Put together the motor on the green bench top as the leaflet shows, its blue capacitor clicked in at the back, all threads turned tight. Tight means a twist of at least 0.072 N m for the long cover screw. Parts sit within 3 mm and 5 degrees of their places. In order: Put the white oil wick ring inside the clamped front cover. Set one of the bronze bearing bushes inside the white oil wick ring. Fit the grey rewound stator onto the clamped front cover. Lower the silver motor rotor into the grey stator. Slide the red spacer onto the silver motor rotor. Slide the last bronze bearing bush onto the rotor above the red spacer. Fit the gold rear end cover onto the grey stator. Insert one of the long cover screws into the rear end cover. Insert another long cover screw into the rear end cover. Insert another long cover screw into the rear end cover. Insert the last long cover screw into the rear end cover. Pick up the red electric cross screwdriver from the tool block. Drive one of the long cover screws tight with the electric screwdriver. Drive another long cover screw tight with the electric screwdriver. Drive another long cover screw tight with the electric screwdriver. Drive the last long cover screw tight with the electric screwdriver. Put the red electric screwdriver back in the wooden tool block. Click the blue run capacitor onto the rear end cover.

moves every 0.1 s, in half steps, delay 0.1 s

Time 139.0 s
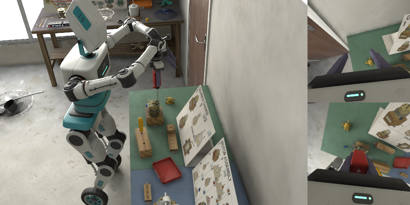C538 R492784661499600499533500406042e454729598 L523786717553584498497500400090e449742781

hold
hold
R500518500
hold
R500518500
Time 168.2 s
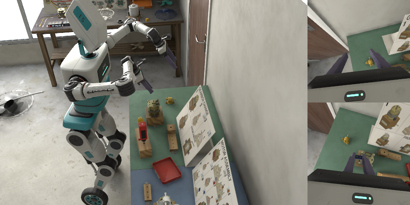C538 R484800660549587509516501401027e452732580 L523786717553585498497500400090e449742781

R519520448497516499500
R507530478500510500500e500510494
R502522495500506500500e502504506
hold
hold
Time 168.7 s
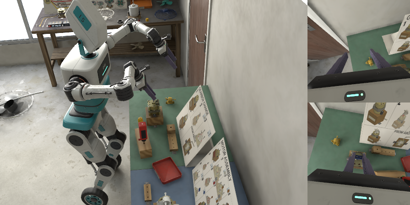C538 R487805653550587503507500400027e451733577 L523786717553585498497500400090e449742781

hold
hold
R516502503
R531508503
R525522504
R513530501
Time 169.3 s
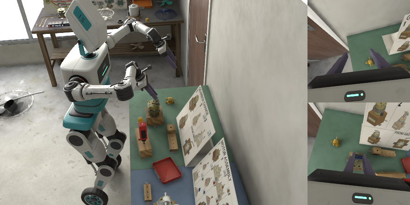C538 R492807654550587503507500400027e452735578 L524786717553585498497500400090e449742781

R504528500
R500522500
R500516500
R500514500
R498516501
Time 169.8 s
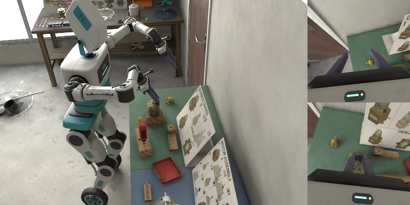C538 R492812654550586503507500400027e453739578 L523786717553585498497500400090e449742781

R500516500
R498520501
R498524501
R498526501
hold
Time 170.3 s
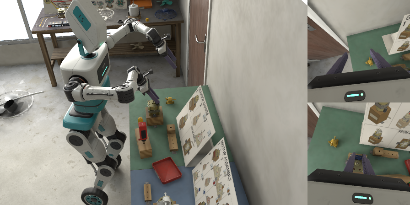C538 R492813653551586503507500400027e453739578 L523786717554584498497500400090e449742781

hold
R500516500
R501510502
R499502503
R499498503
R499496503
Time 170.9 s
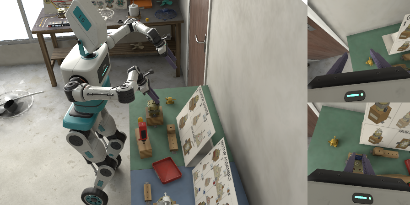C538 R492813653550586503507500400027e453739578 L524786717553585498497500400090e449743781

hold
hold
R500500500500500500500
hold
hold
hold
R500500500500500500513
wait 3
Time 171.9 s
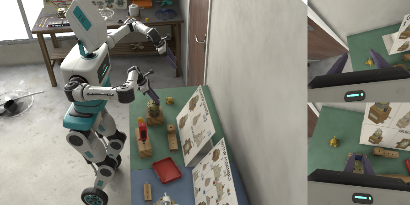C538 R492813653551586503507500400040e453739578 L523786717553585498497500400090e449742781

hold
hold
R498482501
R496462500501500502500
R482448492
R467442485
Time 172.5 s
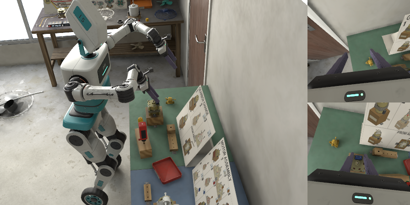C538 R491807653550587504507500400040e451735576 L523786717553585498497500400090e449742781

R451444478
R445450473
R458464479
R474480488
R489492493
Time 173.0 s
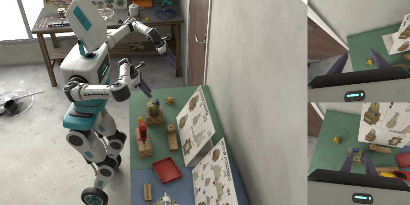C538 R480794648550586504507500400040e447729570 L523786717553585498497500400090e449742781

R497498497
hold
hold
hold
hold
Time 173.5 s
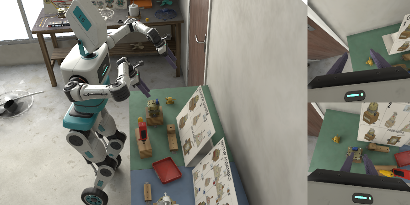C538 R479794647550587503507500400040e447728570 L523786717553585498497500400090e449742781

hold
hold
hold
hold
hold
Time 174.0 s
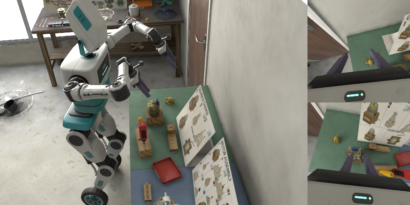C538 R479794647550587503507500400040e447728570 L523786717553585498497500400090e449742781

done
